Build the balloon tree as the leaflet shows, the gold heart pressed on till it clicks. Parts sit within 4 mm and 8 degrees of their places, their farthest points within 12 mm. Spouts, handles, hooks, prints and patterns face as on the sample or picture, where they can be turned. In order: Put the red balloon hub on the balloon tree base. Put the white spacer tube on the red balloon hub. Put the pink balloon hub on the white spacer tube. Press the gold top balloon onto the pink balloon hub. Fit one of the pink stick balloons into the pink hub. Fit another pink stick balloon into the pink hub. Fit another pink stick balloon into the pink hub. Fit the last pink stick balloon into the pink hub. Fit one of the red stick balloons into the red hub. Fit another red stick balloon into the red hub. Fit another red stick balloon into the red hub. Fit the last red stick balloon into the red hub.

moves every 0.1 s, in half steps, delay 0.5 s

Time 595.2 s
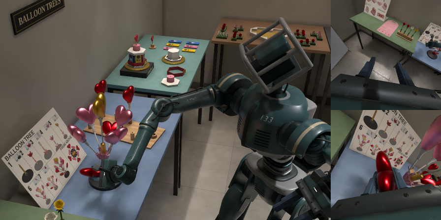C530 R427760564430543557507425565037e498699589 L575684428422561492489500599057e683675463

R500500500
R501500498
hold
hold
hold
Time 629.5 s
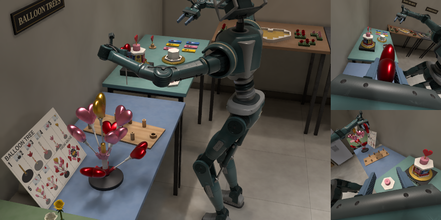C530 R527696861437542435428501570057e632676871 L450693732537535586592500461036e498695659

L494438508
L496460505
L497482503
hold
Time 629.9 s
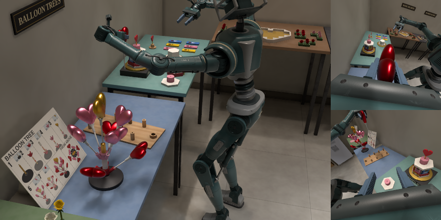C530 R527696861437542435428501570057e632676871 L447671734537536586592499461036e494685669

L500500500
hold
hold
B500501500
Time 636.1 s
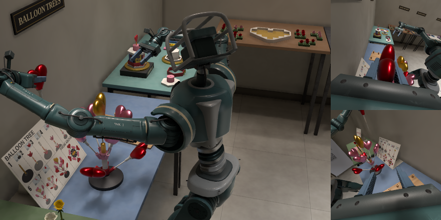C530 R465696704437542435428501570057e570676714 L384659579537536586592499461036e430673522

B499506500
B499504500
hold
hold
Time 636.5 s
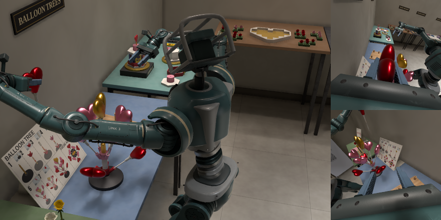C530 R462696698437542435428501570057e567676708 L381659573537536586592499461036e428674516

hold
L501514507499498497500
L503532512497496492500
L502556521497494488500
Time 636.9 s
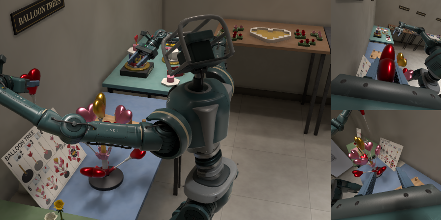C530 R461696695437542435428501570057e566676705 L380659571537536586592499461036e427674514

L504572530495492482500
L505586537494490480500
L506594540492488479500
L505598542493488477500
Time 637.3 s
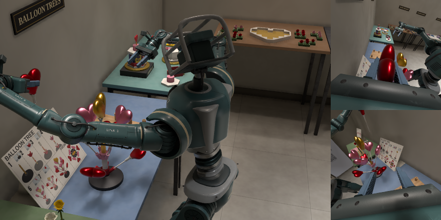C530 R461696695437542435428501570057e566676705 L381659571537536586592499461036e427674513

L505598542493488477500
L505598542493488477500
L505598542493488477500
L505596542493488477500
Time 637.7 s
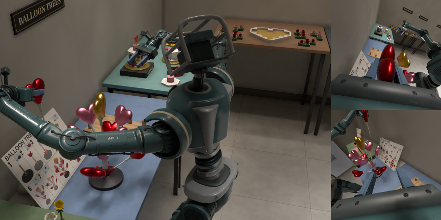C530 R461696695437542435428501570057e566676705 L381674577536535587593486467036e427685507

L505596544491488476500e501530507
L504596545491486476500
L502594545491486476500
L503596547490486474500
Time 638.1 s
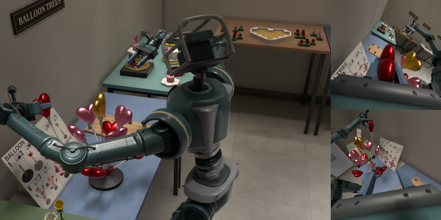C530 R461696695437542435428501570057e566676705 L382692585534534588592471475036e428696503

L500592548490486474500
L500590548490486474500
L499588546492486474500
L501578538492488479500
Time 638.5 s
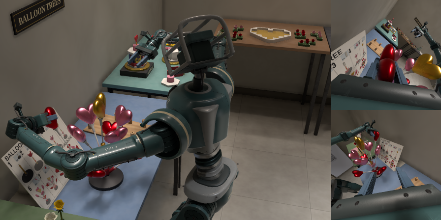C530 R461696695437542435428501570057e566676705 L383715595532533589587452487036e428703504

L503566528494490484500
L504548515498494490500
L505532504
L504518500
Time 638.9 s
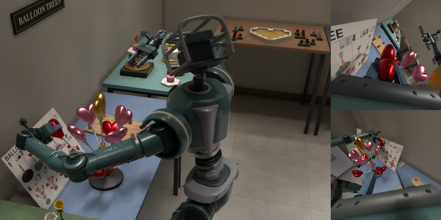C530 R461696695437542435428501570057e566676705 L384733604530534589577437498036e428711512

L502508501502500501500
hold
hold
hold
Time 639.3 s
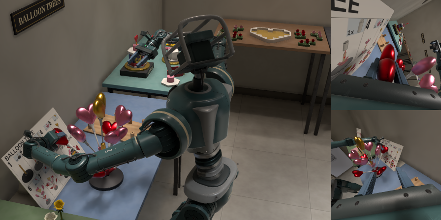C530 R461696695437542435428501570057e566676705 L384749612528533590567426507036e428717518

hold
hold
L508508497
L515514496
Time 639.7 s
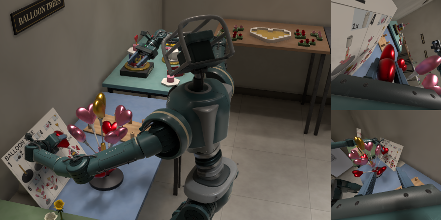C530 R461696695437542435428501570057e566676705 L385752612527533590567426507036e429719518

L517518497
L516516498
L516516498502502501500
L516512498504504500500
L519514497510508498500
L521516496513510499500
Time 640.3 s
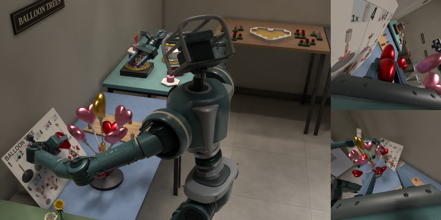C530 R461696695437542435428501570057e566676705 L386754612527533590567426507036e429720517

L519514497512510499500
L514510498507508499500
L507504499504504500500
L503502499
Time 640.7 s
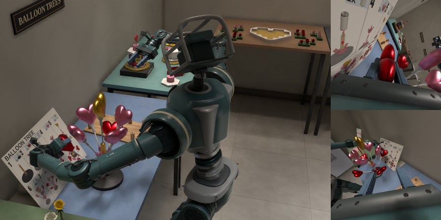C530 R461696695437542435428501570057e566676705 L390757611529531591567426504036e430722515

hold
hold
L502502501500500500520
hold
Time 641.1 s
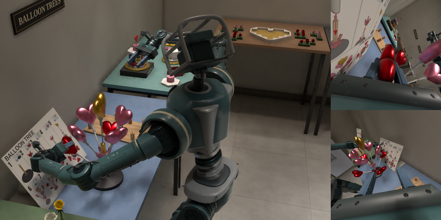C530 R461696695437542435428501570057e566676705 L393760611535524591566426494036e432725517

hold
hold
hold
hold
hold
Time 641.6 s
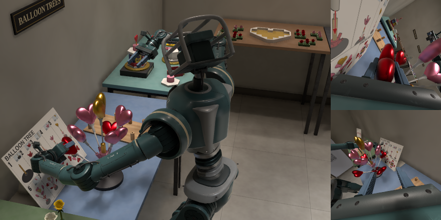C530 R461696695437542435428501570057e566676705 L394760611535523591566426493045e432726517

hold
L493496486
L488492473
L483488455
L480484447
L479472445
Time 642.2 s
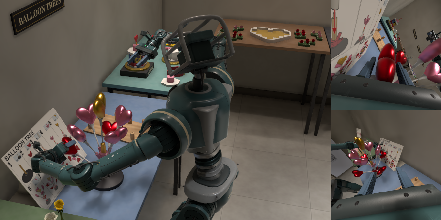C530 R461696695437542435428501570057e566676705 L394760611535523591566426493056e432726517

L482458452e493468471
L484442462e494464469
L489428471
L491420476
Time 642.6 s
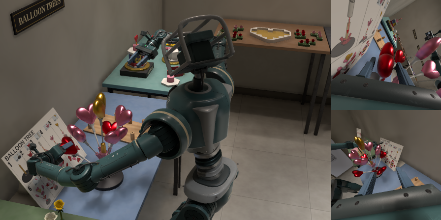C530 R461696695437542435428501570057e566676705 L391758604535523591566426494056e432725514

L491418476
L490420478
L492420479
L492420479
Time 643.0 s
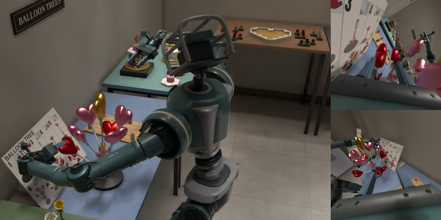C530 R461696695437542435428501570057e566676705 L387748594535523591567426493056e431719508

L492422479
L490424478
L491430481
L494446484
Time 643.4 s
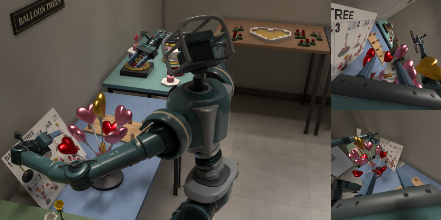C530 R461696695437542435428501570057e566676705 L385731589535523591567426493056e431712502

L496464489
L498482495
hold
hold
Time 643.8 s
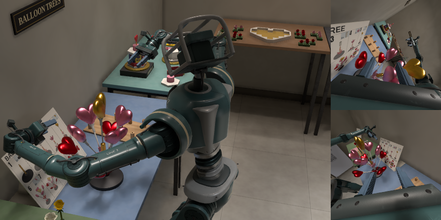C530 R461696695437542435428501570057e566676705 L384714585535523591567426493056e431706499

hold
hold
hold
hold
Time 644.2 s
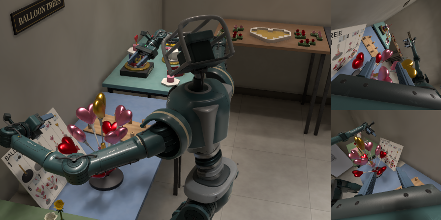C530 R461696695437542435428501570057e566676705 L383708583535523591567426493056e430703499

hold
hold
hold
hold
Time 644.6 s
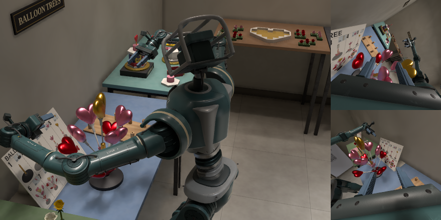C530 R461696695437542435428501570057e566676705 L383708583535523591567426493056e430703499

hold
hold
hold
hold
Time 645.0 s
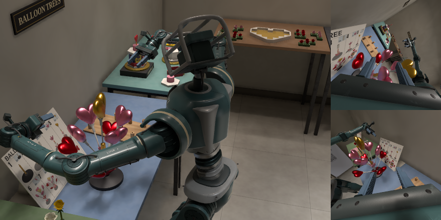C530 R461696695437542435428501570057e566676705 L383708583535523591567426493056e430703499

done
